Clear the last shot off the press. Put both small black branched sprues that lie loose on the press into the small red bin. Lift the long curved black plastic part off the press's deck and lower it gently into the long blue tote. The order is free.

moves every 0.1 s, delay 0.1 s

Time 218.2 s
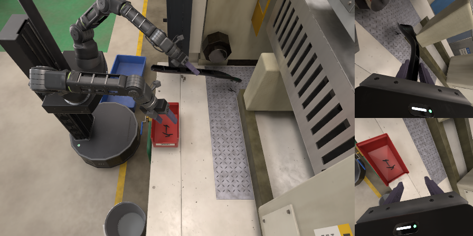C558 R490717377542591500588459474068e376656385 L525720455569570482530450418032e413662520

L492506510514512505500
L492505510514512505500
L492504509514512504500
L493505509514512504500
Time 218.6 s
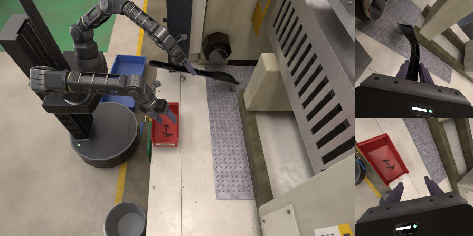C558 R490717377542591500588459474068e376656385 L522722458560579486516471406032e415664521

L493505509514512504500
L494505509514512504500
L495505508514512503500
L496504507513512503500
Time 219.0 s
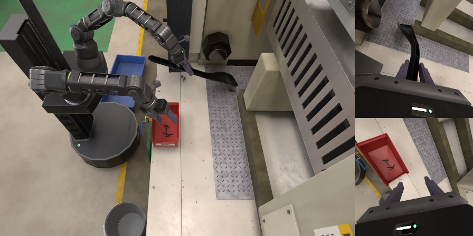C558 R490717377542591500588459474068e376656385 L520725462552585492501490401032e417667520

L496504507513513503500
L498504507513514502500
L499505507513513501500
L500504507513512501500
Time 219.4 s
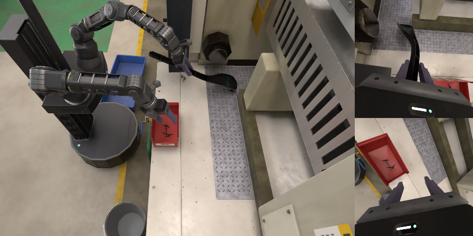C558 R490717377542591500588459474068e376656385 L519728465547588500478511403032e420672516

L500504506512512501500
L500503505509510500500
L500501505506506499500
L500499503503503499500
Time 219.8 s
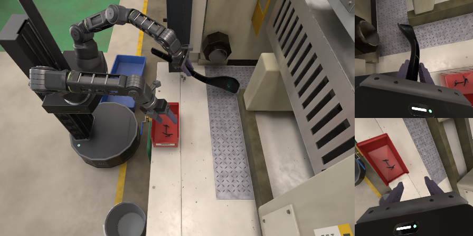C558 R490717377542591500588459474068e376656385 L519731467545589506463525411032e420674514

hold
hold
L499499501
hold
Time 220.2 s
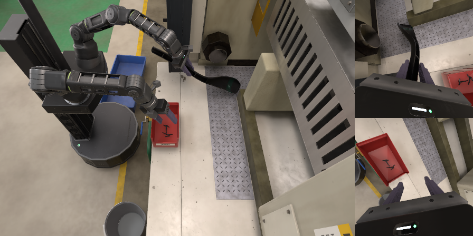C558 R490717377542591500588459474068e376656385 L519731467545589507461527412032e421674514

hold
hold
hold
hold
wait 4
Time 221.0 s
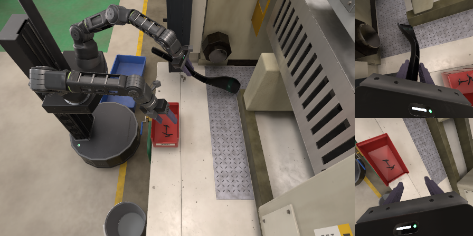C558 R490717377542591500588459474068e376656385 L519731467545589507461526412032e421674514

hold
hold
hold
hold
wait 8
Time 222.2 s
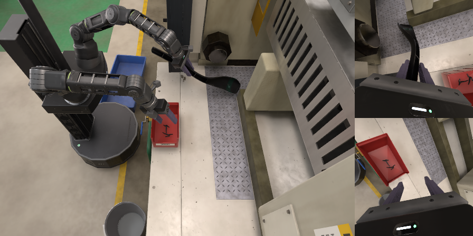C558 R490717377542591500588459474068e376656385 L519731467545589507461526412032e421674514

hold
hold
hold
hold
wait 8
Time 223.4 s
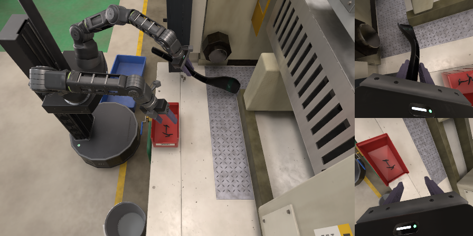C558 R490717377542591500588459474068e376656385 L519731467545589507461526412032e421674514

hold
hold
hold
hold
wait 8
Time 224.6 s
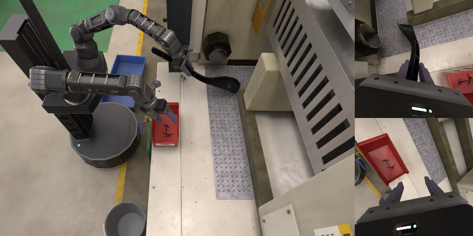C558 R490717377542591500588459474068e376656385 L519731467545589507461526412032e421674514

hold
hold
hold
hold
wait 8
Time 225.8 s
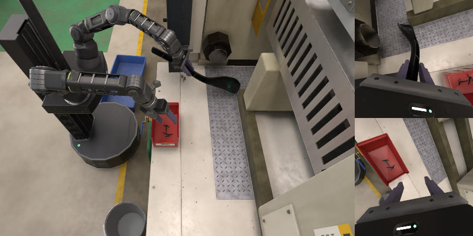C558 R490717377542591500588459474068e376656385 L519731467545589507461526412032e421674514

hold
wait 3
L500505500501501500500
L501511500
L501512500501501500500
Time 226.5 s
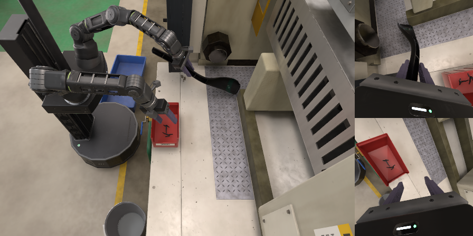C558 R490717377542591500588459474068e376656385 L519733467545589507460527412032e421675513

L499508501501501500500
L492502500502500501500
L486498499502500501500
L483495498502501501500
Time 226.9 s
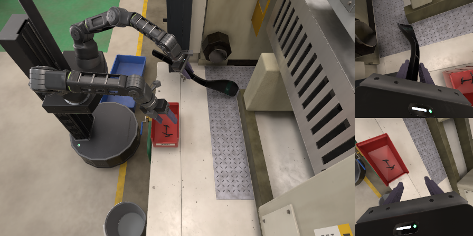C558 R490717377542591500588459474068e376656385 L517736466543590509459528413032e421675513

L482494498502501502500
L482495497502501502500
L482495497502501501500
L481495497502501501500e493489500
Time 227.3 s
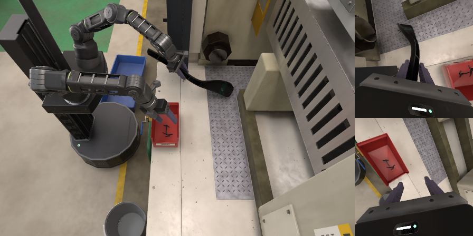C558 R490717377542591500588460474068e376656385 L510735465541591511457530415032e419671514

L480495497501500501500e492488500
L476496495e493487502
L473495494501500501500e491487503
L472495494e490487502
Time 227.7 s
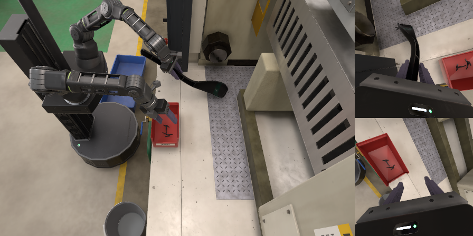C558 R490717377542591500588459474068e376655385 L500733462539591512456530415032e415665515

L472496494500499501500e490489502
L473496494e491489501
L473496493e491489501
L472496493500500500500e491490501
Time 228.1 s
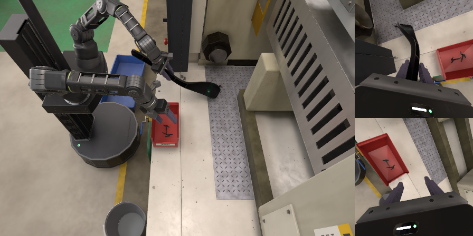C558 R490717377542591500588459474068e376656385 L488732459538592513457530415032e410660517

L472496493501500501500e491491500
L472496493e491492499
L473497493500499500500e491492499
L474497493500499500500e491493499
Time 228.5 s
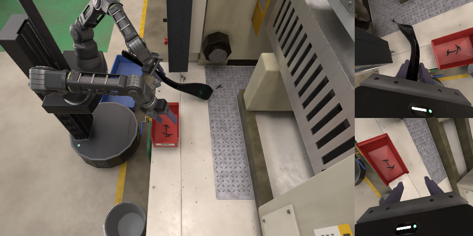C558 R490717377542591500588460474068e376656385 L476731456536592514457530415032e406656517

L474499493e492493499
L474500494500500500500e492494499
L474499494e492494499
L475499494e492494499
